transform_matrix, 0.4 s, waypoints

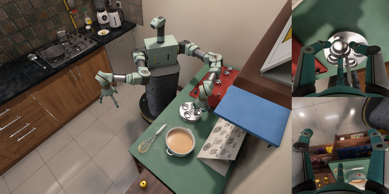R 427 -485 188, 0 0 -100, 0 100 0, 142, tips 0 -82 147, 71 41 147, -71 41 147. L 610 154 93, 0 1 -100, 69 -73 0, 53, tips 0 34 146, 30 -17 146, -30 -17 146. Base. Camera 1181 -296 1069, -63 6 -77, 18 98 -6
right matrix: -1.000 0.000 -0.002 0.427 0.000 1.000 0.001 -0.485 0.002 0.001 -1.000 0.188; gripper: 0.142; thumb: 0.000 -0.082 0.147; index: 0.071 0.041 0.147; middle: -0.071 0.041 0.147
left matrix: 0.728 0.685 0.005 0.610 0.685 -0.728 0.006 0.154 0.007 -0.001 -1.000 0.093; gripper: 0.053; thumb: 0.000 0.034 0.146; index: 0.030 -0.017 0.146; middle: -0.030 -0.017 0.146
base: 0.000 0.000 0.000

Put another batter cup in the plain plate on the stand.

left matrix: 0.728 0.686 0.004 0.610 0.686 -0.728 0.007 0.155 0.008 -0.002 -1.000 0.066; gripper: 0.038; thumb: 0.000 0.025 0.144; index: 0.021 -0.012 0.143; middle: -0.021 -0.011 0.143
